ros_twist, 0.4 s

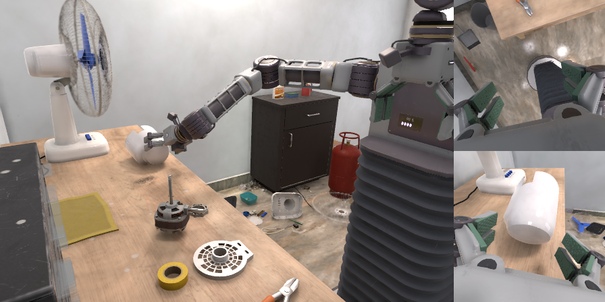R 648 -630 84, 26 -81 -53, -94 -9 -32, 112. L 437 135 322, 0 0 -100, 0 -100 0, 112. Camera 1003 439 490, -48 -80 -36, -86 51 0

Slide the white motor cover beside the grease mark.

right_twist: {linear: {x: 0.001, y: -0.006, z: -0.004}, angular: {x: 0.00, y: 0.00, z: 0.00}}
right_gripper: {position: 0.112}
left_twist: {linear: {x: 0.001, y: 0.001, z: 0.000}, angular: {x: 0.00, y: 0.00, z: 0.00}}
left_gripper: {position: 0.112}
